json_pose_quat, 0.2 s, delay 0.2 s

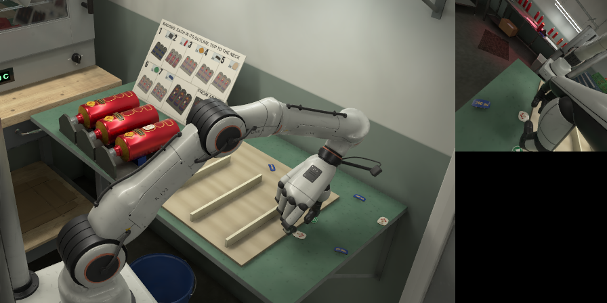R 600 -73 25, -4 10 -99, -99 -14 2, 22, tips 24 36 155, 24 97 157, 9 62 105, -14 57 94, -30 56 85. Base. Camera -243 -779 949, 53 65 -55, 80 -60 7
{"arm": {"position": [0.600, -0.073, 0.025], "rotation": [0.027, -0.752, 0.656, 0.047], "gripper": 0.022, "thumb": [0.024, 0.036, 0.155], "index": [0.024, 0.097, 0.157], "middle": [0.009, 0.062, 0.105], "ring": [-0.014, 0.057, 0.094], "little": [-0.030, 0.056, 0.085]}, "base": [0.000, 0.000, 0.000]}

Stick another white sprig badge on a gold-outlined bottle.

{"arm": {"position": [0.600, -0.074, -0.003], "rotation": [0.030, -0.761, 0.646, 0.046], "middle": [0.009, 0.062, 0.106]}}
